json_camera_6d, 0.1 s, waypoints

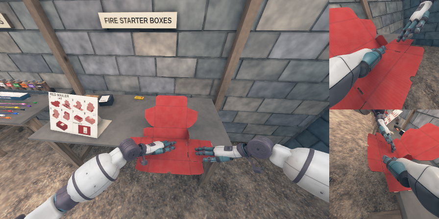R 303 320 638, -3 83 56, -85 -32 43, 35, tips 73 128 92, 38 177 119, 6 190 126. L -10 309 695, 33 80 50, -63 58 -51, 26, tips 73 -128 92, 38 -178 120, 0 -170 143. Base. Camera 1455, 0 -78 -62
{"right": {"position": [0.303, 0.320, 0.638], "rotation": [-0.533, 0.459, -0.711, -0.845, -0.322, 0.427], "gripper": 0.035, "thumb": [0.073, 0.128, 0.092], "index": [0.038, 0.177, 0.119], "middle": [0.006, 0.190, 0.126]}, "left": {"position": [-0.010, 0.309, 0.695], "rotation": [0.700, 0.144, -0.700, -0.632, 0.581, -0.513], "gripper": 0.026, "thumb": [0.073, -0.128, 0.092], "index": [0.038, -0.178, 0.120], "middle": [0.000, -0.170, 0.143]}, "base": [0.000, 0.000, 0.000]}

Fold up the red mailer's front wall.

{"right": {"position": [0.253, 0.379, 0.596], "rotation": [-0.594, 0.462, -0.658, -0.799, -0.435, 0.415], "gripper": 0.036, "thumb": [0.073, 0.128, 0.092], "index": [0.038, 0.177, 0.119], "middle": [0.006, 0.190, 0.126]}, "left": {"position": [-0.050, 0.265, 0.686], "rotation": [0.565, 0.149, -0.811, -0.812, 0.272, -0.516], "gripper": 0.031, "thumb": [0.074, -0.128, 0.092], "index": [0.038, -0.178, 0.120], "middle": [0.005, -0.185, 0.130]}, "base": [0.000, 0.001, 0.000]}
